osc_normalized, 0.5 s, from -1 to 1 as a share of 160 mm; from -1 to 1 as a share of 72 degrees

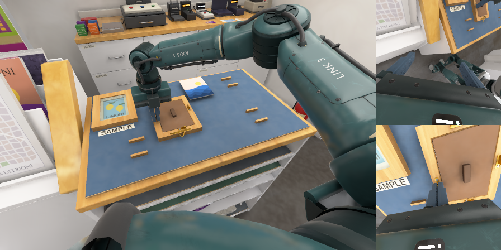R 537 -67 45, 0 0 -100, -2 -100 0, 2. L 385 389 185, 21 -55 -81, -57 -74 36, 110. Base. Head -20 46. Camera 105 -28 440, 65 -24 -72, -34 -94 0

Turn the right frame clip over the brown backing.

[0.013, -0.040, -0.008, -0.002, 0.000, 0.398, 1.00, 0.000, 0.000, 0.000, 0.000, 0.000, 0.000, -1.00, 0.000, 0.000, 0.000, 0.000, 0.000]
